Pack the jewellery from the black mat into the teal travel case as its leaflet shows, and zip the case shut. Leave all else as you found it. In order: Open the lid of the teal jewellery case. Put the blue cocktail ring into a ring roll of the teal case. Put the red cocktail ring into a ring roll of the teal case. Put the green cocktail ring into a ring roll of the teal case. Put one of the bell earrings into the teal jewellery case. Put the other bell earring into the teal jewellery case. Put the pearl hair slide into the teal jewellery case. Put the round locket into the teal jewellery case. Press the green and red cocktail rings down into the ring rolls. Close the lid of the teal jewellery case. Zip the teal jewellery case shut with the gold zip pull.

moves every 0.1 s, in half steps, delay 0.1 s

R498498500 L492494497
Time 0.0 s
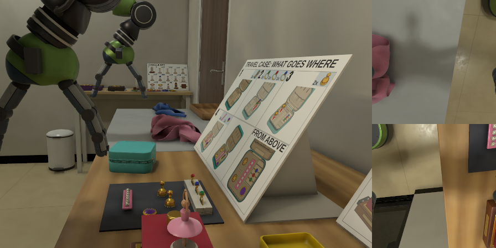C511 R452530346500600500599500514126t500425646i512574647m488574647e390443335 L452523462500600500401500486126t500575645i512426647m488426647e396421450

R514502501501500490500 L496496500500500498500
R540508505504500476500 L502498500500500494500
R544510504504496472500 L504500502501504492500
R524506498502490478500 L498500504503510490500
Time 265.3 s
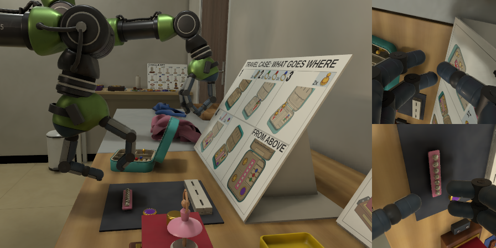C511 R470548363544590499588457518024t500479630i512520631m488521631e376480360 L508531446482596477596523519005t500512645i512482647m488498643e415472465

hold
hold
hold
hold
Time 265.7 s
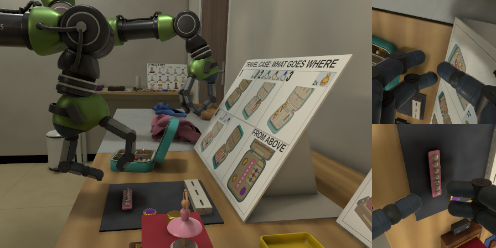C511 R470548363544590499588457518024t500479630i512520631m488521631e376480360 L508531446482596477596523519005t500512645i512482647m488498643e415472465

hold
hold
hold
hold
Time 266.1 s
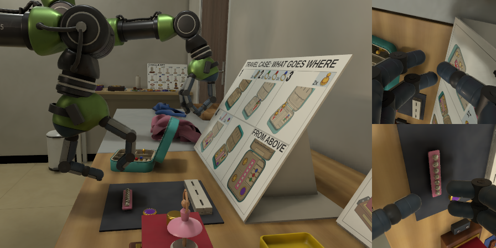C511 R470548363544590499588457518024t500479630i512520631m488521631e376480360 L508531446482596477596523519005t500512645i512482647m488498643e415472465

hold
hold
hold
hold
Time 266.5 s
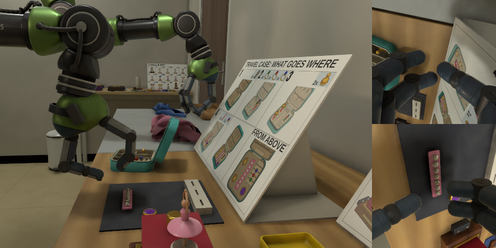C511 R470548363544590499588457518024t500479630i512520631m488521631e376480360 L508531446482596477596523519005t500512645i512482647m488498643e415472465

hold
hold
hold
hold
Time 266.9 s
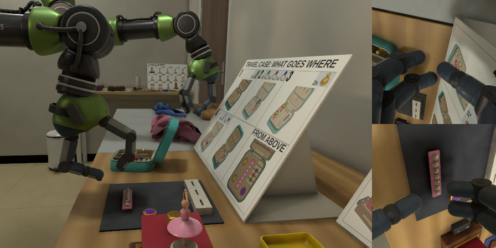C511 R470548363544590499588457518024t500479630i512520631m488521631e376480360 L508531446482596477596523519005t500512645i512482647m488498643e415472465

hold
hold
hold
hold
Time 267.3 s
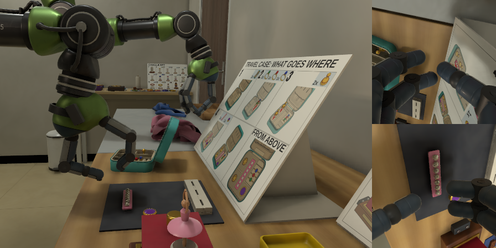C511 R470548363544590499588457518024t500479630i512520631m488521631e376480360 L508531446482596477596523519005t500512645i512482647m488498643e415472465

hold
hold
R503506496499500504500
R511512490500500512500
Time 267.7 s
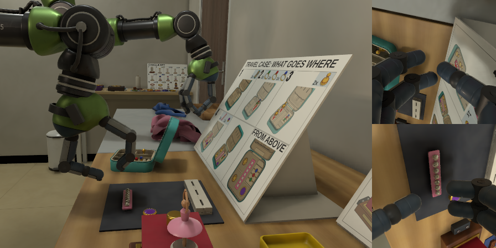C511 R470548363544590499589457518024t500479630i512520631m488521631e376480360 L508531446482596477596523519005t500512645i512482647m488498643e415472465

R524522483499500524500
R533530475501498534500
R535536475501498540500
R530538482502498542500
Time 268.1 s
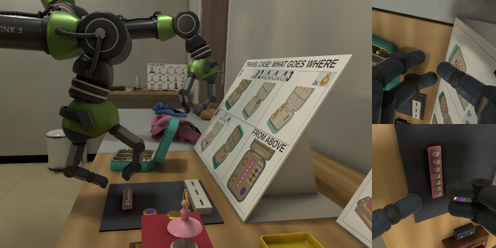C511 R474552360530595499594471519024t500479630i512520631m488521631e392477360 L508531446482596477596523519005t500512645i512482647m488498643e415472465

R521536489499500540500
R514532496499500536500
R506524499500500528500
R502514500501500520500
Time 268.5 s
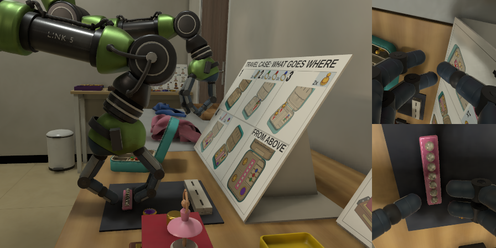C511 R478559358507600500598493519024t500479630i512520631m488521631e412470360 L508531446482596477596523519005t500512645i512482647m488498643e415472465

R500506500
hold
hold
R498498500
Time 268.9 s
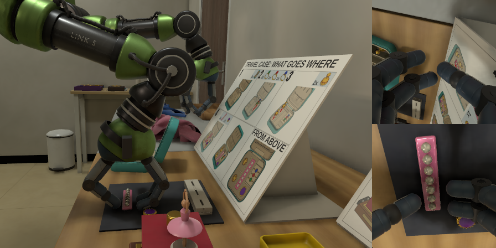C511 R478561358500600500598500519024t500479630i512520631m488521631e417468360 L508531446482596477596523519005t500512645i512482647m488498643e415472465

hold
hold
hold
hold
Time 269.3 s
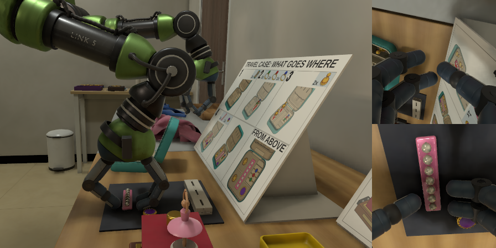C511 R478561358500600500598500519024t500479630i512520631m488521631e417467360 L508531446482596477596523519005t500512645i512482647m488498643e415472465

Rt500505500i500495500m500495500
hold
Rt500505500i500495500m500495500
Rt500505500i500495500m500495500
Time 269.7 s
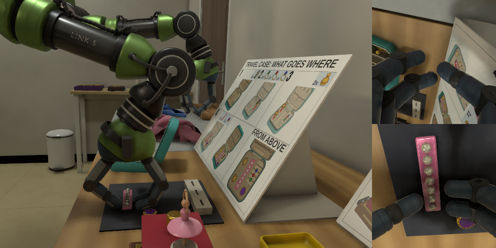C511 R478561358500600500598500519017t500483630i512516631m488517631e417468360 L508531446482596477596523519005t500512645i512482647m488498643e415472465

Rt500505500i500495500m500495500
Rt500501500i500499500m500495500
R498500500t500503498i500498498m500498499
Rt500506496i500495497m500496497
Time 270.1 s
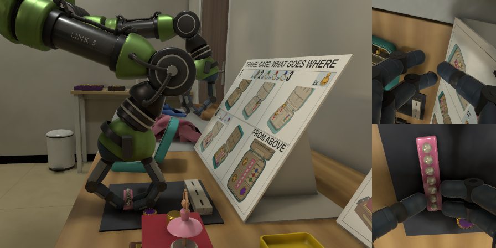C511 R478561358501600500598499519012t500484630i512514632m488514631e417467360 L508531446482596477596523519005t500512645i512482647m488498643e415472465

Rt500510494i500493496m500494496
hold
R498500500i500493497
hold
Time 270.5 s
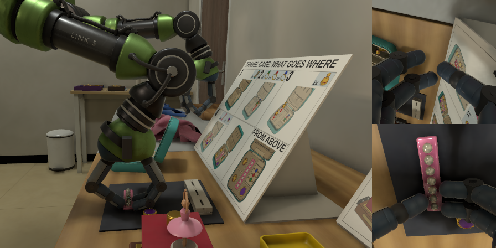C511 R478561358500600500598500519009t500487628i512513630m488514630e417467360 L508531446482596477596523519005t500512645i512482647m488498643e415472465

Rt500504499i500495498m500496498
R498502500
Rt500506497m500497499
R498500500
